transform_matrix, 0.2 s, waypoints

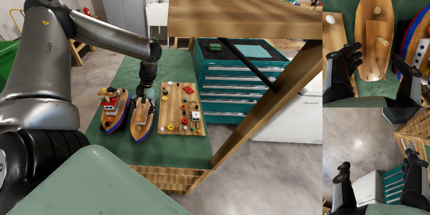R 379 -396 1134, 0 1 -100, 0 100 1, 126, tips 0 -75 145, 23 74 147, 0 74 147, -23 74 147. L 448 373 954, -20 11 -97, -44 88 19, 69, tips 0 45 145, 23 -43 147, 0 -42 146, -23 -42 146. Base. Head 33 48. Camera 120 43 1465, 56 36 -75, 54 -84 0
right matrix: -1.000 -0.001 0.000 0.379 -0.001 1.000 0.006 -0.396 0.000 0.006 -1.000 1.134; gripper: 0.126; thumb: 0.000 -0.075 0.145; index: 0.023 0.074 0.147; middle: 0.000 0.074 0.147; ring: -0.023 0.074 0.147
left matrix: -0.875 -0.443 -0.195 0.448 -0.469 0.876 0.114 0.373 0.120 0.191 -0.974 0.954; gripper: 0.069; thumb: 0.000 0.045 0.145; index: 0.023 -0.043 0.147; middle: 0.000 -0.042 0.146; ring: -0.023 -0.042 0.146
base: 0.000 0.000 0.000
head: 0.572 0.841

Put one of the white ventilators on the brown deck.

right matrix: -1.000 0.000 -0.001 0.379 0.000 1.000 0.000 -0.396 0.001 0.000 -1.000 1.134
left matrix: -0.872 -0.449 -0.192 0.448 -0.473 0.875 0.100 0.373 0.123 0.178 -0.976 0.984; gripper: 0.070; middle: 0.000 -0.043 0.146; ring: -0.023 -0.043 0.146
